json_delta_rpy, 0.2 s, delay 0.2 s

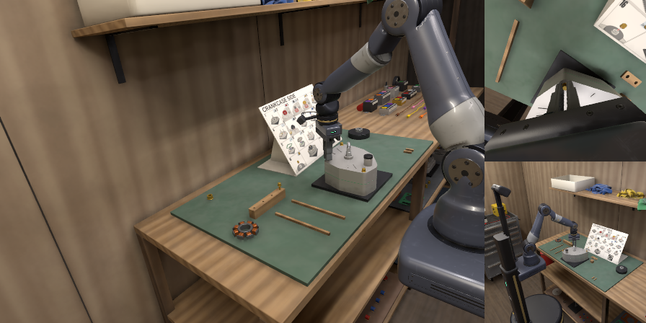R 496 -136 126, 1 0 -100, 75 -66 1, 9. Base. Camera -8 766 581, 66 -64 -40, -73 -67 -13

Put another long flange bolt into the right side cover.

{"arm": {"rotation": {"roll": 0.3, "pitch": -0.2, "yaw": -23.9}, "grip": 0.00}}
